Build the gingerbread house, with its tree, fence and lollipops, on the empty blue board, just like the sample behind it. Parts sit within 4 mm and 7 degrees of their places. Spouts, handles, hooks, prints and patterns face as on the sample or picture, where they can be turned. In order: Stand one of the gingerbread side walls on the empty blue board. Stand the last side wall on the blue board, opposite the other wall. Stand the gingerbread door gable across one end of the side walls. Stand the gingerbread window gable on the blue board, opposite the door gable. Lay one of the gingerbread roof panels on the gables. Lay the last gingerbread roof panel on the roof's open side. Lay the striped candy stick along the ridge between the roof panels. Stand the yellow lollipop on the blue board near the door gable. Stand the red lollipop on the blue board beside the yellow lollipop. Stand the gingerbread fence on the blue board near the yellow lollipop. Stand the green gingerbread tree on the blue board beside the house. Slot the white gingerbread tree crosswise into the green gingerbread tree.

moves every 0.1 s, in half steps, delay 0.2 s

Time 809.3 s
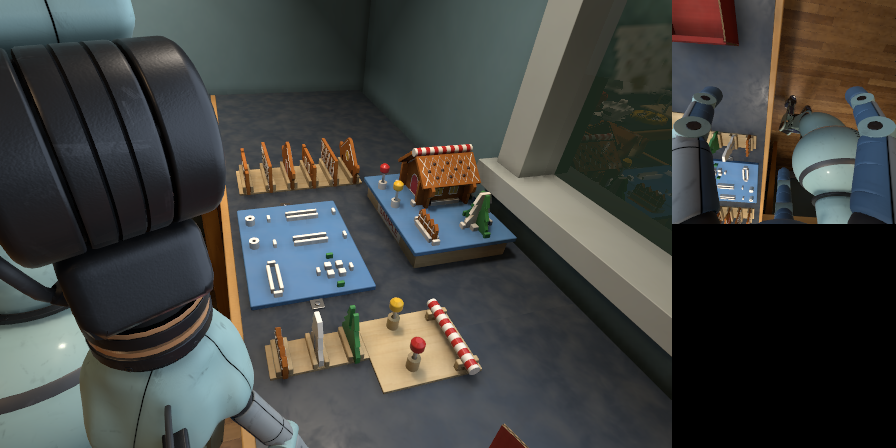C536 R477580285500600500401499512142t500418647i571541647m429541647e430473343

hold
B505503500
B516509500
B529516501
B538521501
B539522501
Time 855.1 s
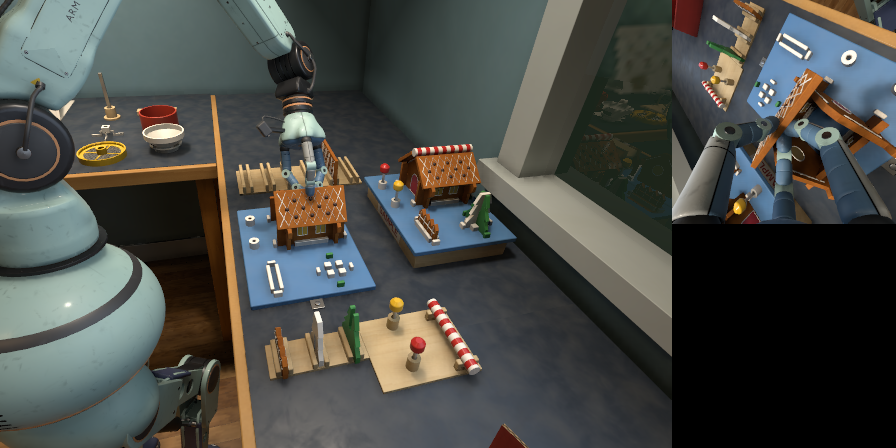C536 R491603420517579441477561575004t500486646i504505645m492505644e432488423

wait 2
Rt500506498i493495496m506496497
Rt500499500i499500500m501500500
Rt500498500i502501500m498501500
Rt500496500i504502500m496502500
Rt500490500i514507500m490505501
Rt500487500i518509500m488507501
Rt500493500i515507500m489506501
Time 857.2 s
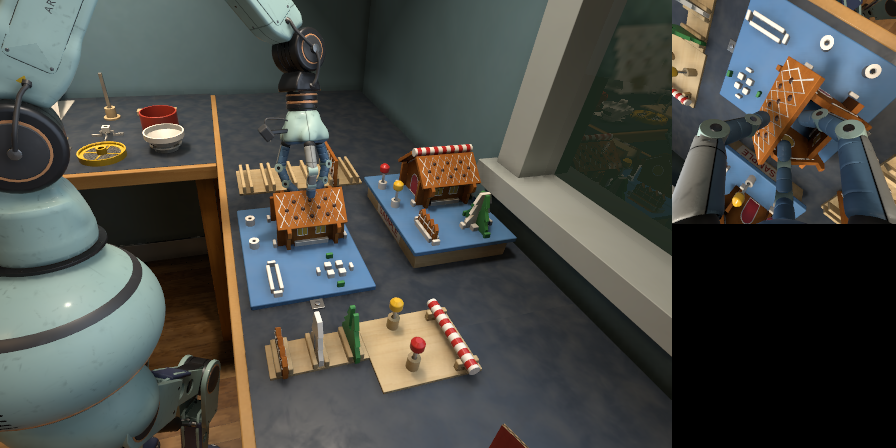C536 R491602422508595469474532591038t500473646i524514647m477514646e428482413

R499492508
R496488509
R496480511
R500480531500506498500
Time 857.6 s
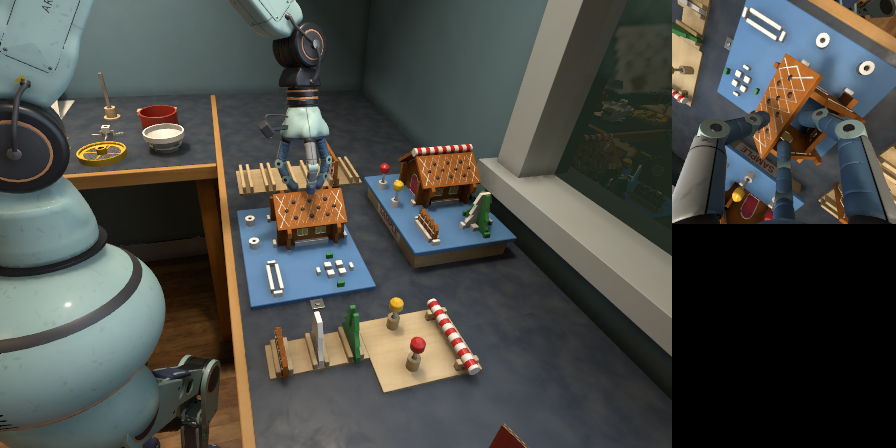C536 R490600423508595470474531591038t500473646i524514647m476514646e427481413

R509486561503514496500
R517496583507532495500
R518506587514552492500
R518510585516564491500
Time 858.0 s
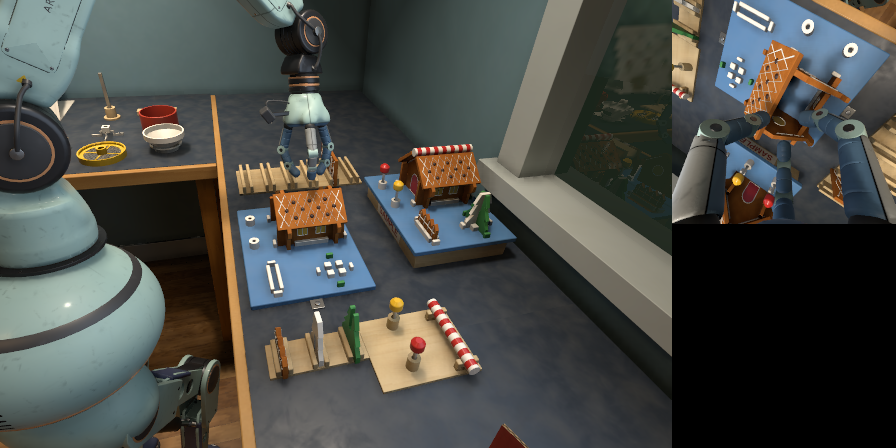C536 R492597435507595471487530595038t500473646i524514647m476514646e428483416

R517512583518570491500
R517514583516572491500
R517514583516572493500
R517514583515572495500
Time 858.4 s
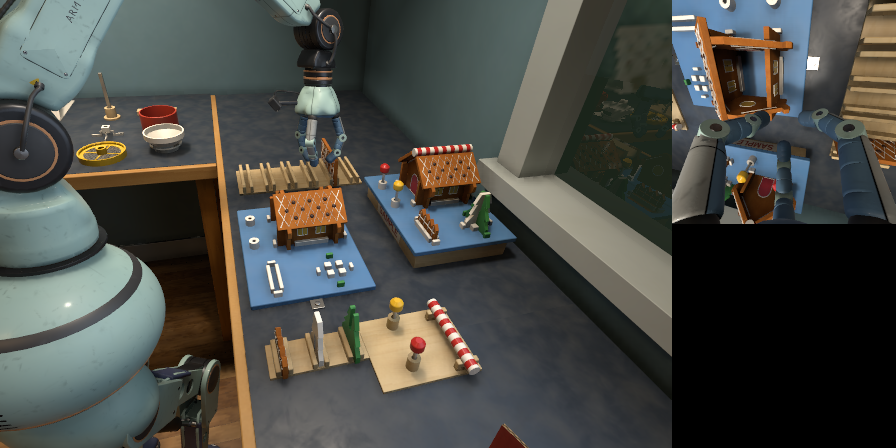C536 R495600454501598480537518591038t500473646i524514647m476514646e435490423

R517514583515572497500
R517516583512572500500
R517516581512572502500
R517520581510564502500
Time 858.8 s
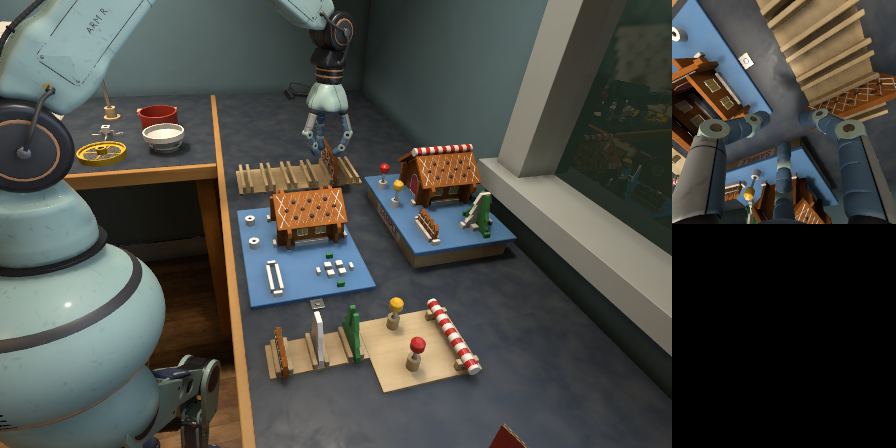C536 R498603472495599490579510561038t500473646i524514647m476514646e441499430

R516522578508548501500
R512522565504530501500
R508518542502514500500
R504512521
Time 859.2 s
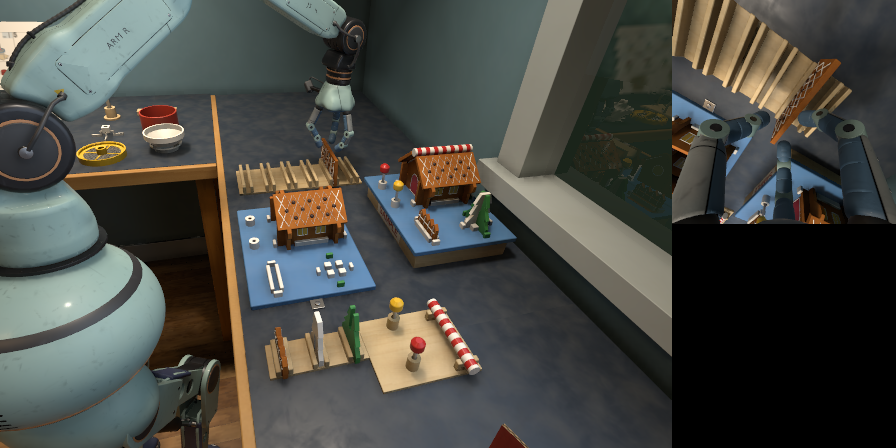C536 R502607488491600496596509528038t500473646i524514647m476514646e447511437

R502506509
hold
hold
hold
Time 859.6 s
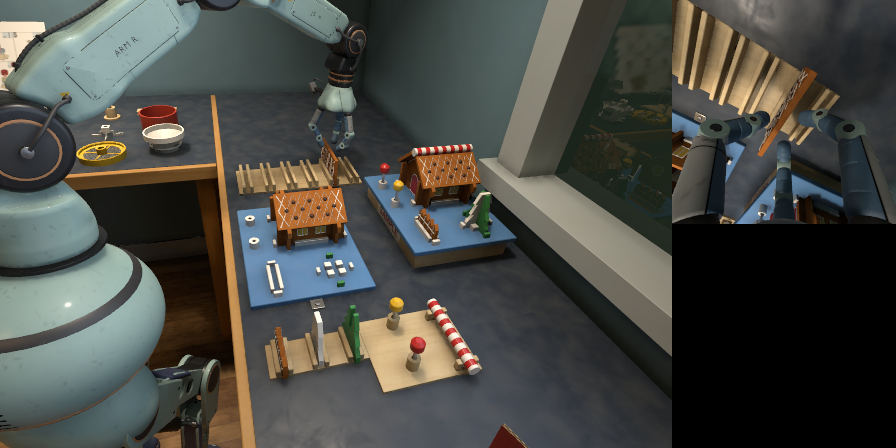C536 R502609491491600497596509526038t500473646i524514647m476514646e448514438

R500510498t500504500i495497500m504498500
R498518498500498498500
R498524500t500504500m504498500
R500520500t500504500i495497500m504498500
R502514500t500504500i495497500m504498500
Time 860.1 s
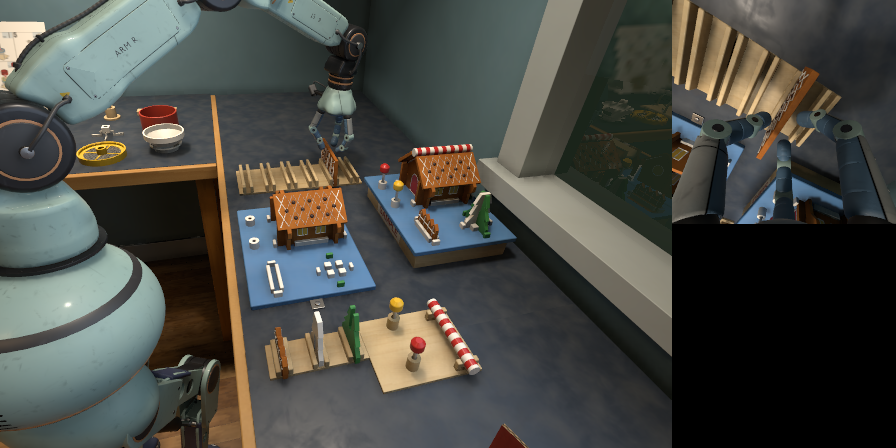C536 R502612491492600497596508527031t500476646i520511647m479512646e448515439

Rt500504500m504498500
Rt500504500i495497500m504498500
Rt500504500i495497500m504497500
Rt500504500i495497500m504497500
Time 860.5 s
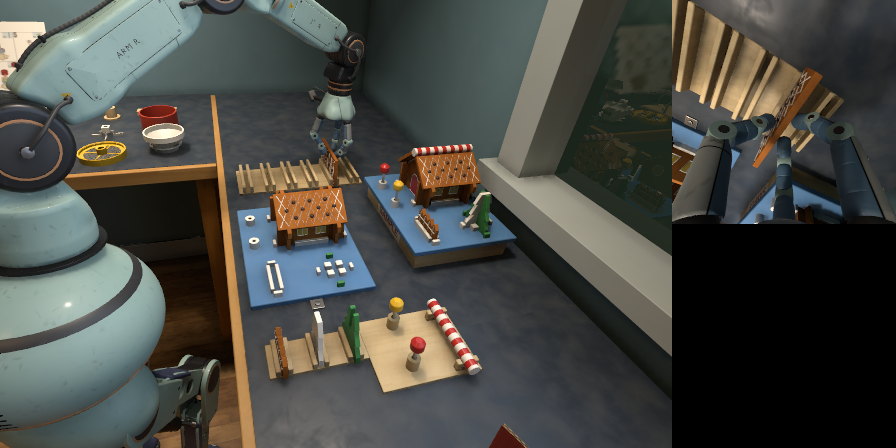C536 R502614491492600497596508527021t500481646i515509647m483510646e448516439

Rt500504500i495497499m504497500
Rt500500501i495497499m504498500
Rt500499500i499499499m504498500
Rm505497500
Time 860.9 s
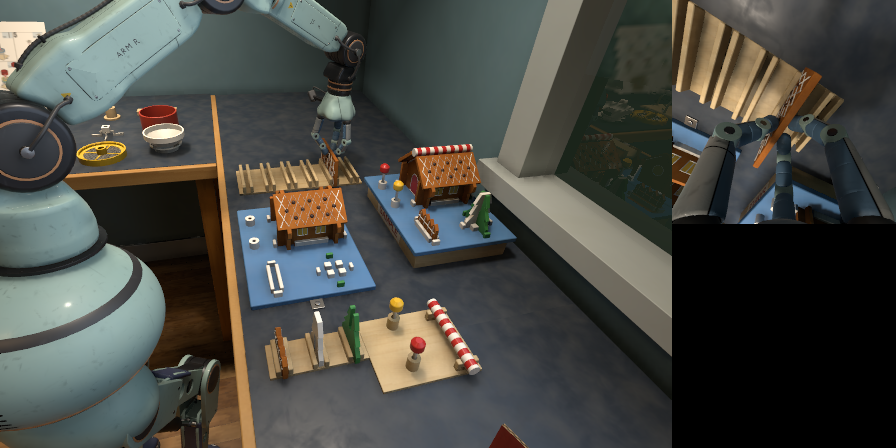C536 R502614491492600497596508527012t500485647i510506647m488507647e448516439

Rm505497500
Ri501500500m505497500
hold
Rt500506498i494496497m506496496
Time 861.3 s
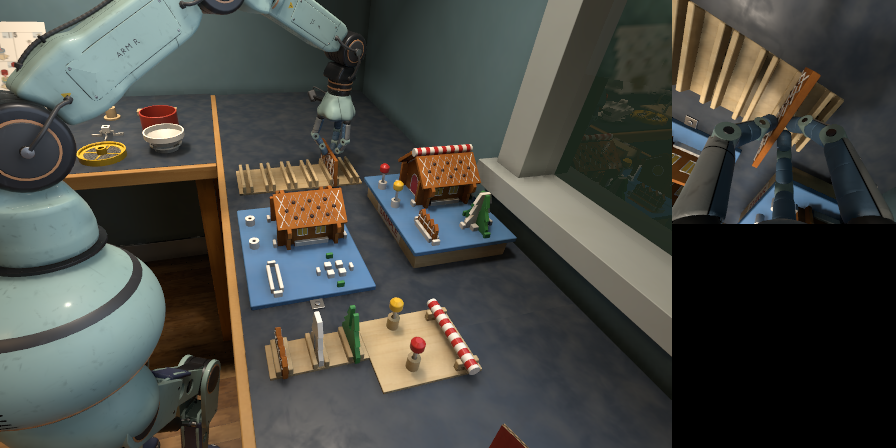C536 R502614491492600497596508527010t500483647i510506646m492505647e448516439

Rt500511495i488493493m511492491
R500498500t500515493i484491490m514490488
R500484500t500513493m514491489
R497468493502502500500t500513494
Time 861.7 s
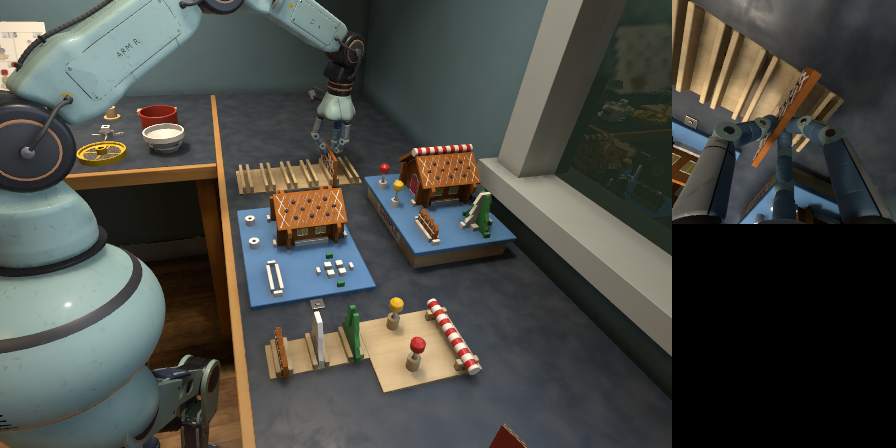C536 R502614491492600497596508527004t500484646i507504645m495504646e448516439

R492454468504510501500
R487446440507524503500
R482456423513544507500
R481472417520562510500
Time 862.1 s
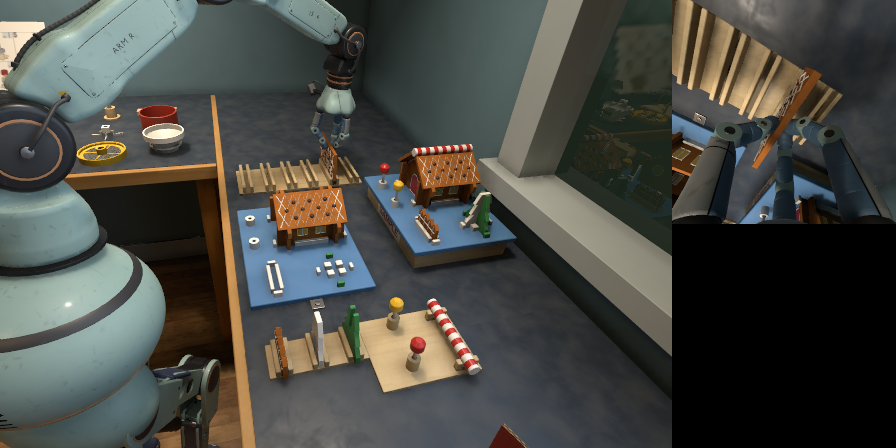C536 R501607487492600500597508522003t500485646i507504645m495504646e445506433

R483484419522570514500
R483486419521572518500
R483488419520572522500
R483492419519570526500
